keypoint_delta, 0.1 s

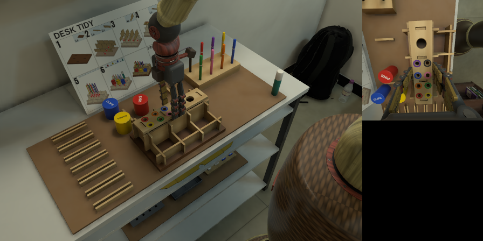R -38 706 711, 3 100 -3, 61 -4 -79, 57. Base. Camera 1604, -1 74 68, 100 1 0

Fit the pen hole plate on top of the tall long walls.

R502503496500498501488504516 B500500500
